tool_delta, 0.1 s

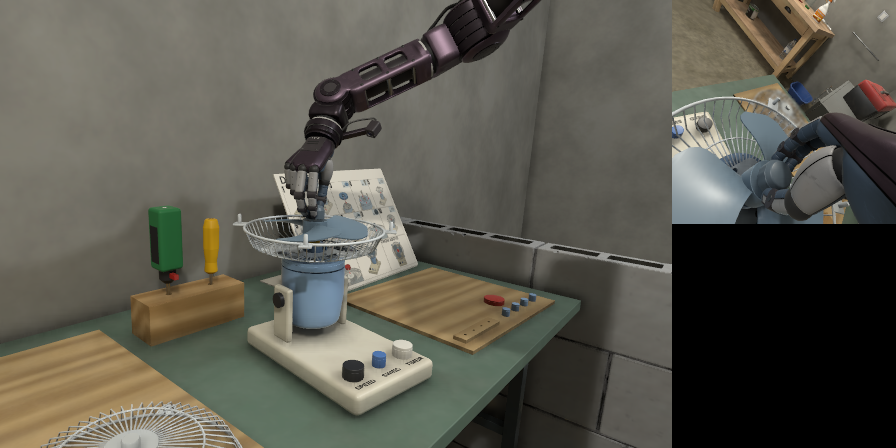R -29 121 726, 1 100 -1, -39 -1 -92, 23, tips 12 21 104, 20 57 106, 5 57 105, -8 34 53, -18 33 48. Base. Camera 363, 1 20 98, 100 -4 0

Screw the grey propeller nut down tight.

R501499500501500561484t502518494i498489496m500491496r500500498l501501499 B500500500
